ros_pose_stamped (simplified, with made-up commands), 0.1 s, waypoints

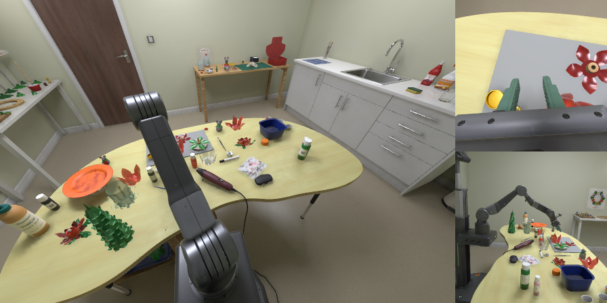R 815 239 122, 52 26 -81, 45 -89 0, 36. Base. Camera -85 -16 738, 73 -15 -66, -20 -98 0
pose: {position: {x: 0.8148, y: 0.2388, z: 0.1224}, orientation: {x: -0.927, y: -0.218, z: -0.296, w: 0.072}}
gripper: {position: 0.0365}
base: {forward: 0.0000, left: 0.0000, turn_left: 0.000}

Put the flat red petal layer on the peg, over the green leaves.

pose: {position: {x: 0.8396, y: 0.2041, z: 0.1254}, orientation: {x: -0.946, y: -0.142, z: -0.289, w: 0.043}}
base: {forward: -0.0001, left: -0.0002, turn_left: 0.000}
